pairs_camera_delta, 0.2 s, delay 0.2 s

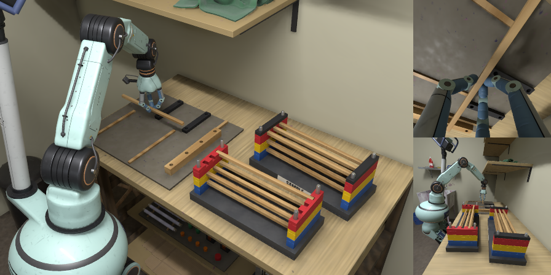R -213 -119 1711, 4 79 61, 65 -49 58, 10, tips 0 -17 147, 9 7 145, -7 7 145. Base. Camera 1033, -4 -79 -61

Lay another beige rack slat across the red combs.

position x=+42 y=+11 z=-78 rotation rx=-0.7 ry=+5.0 rz=+3.7 grip=-10 thumb thumb_x=+0 thumb_y=+6 thumb_z=-3 index index_x=-2 index_y=-4 index_z=-1 middle middle_x=+3 middle_y=-4 middle_z=-2 | base forward=+0 left=+0 turn_left=+0.0
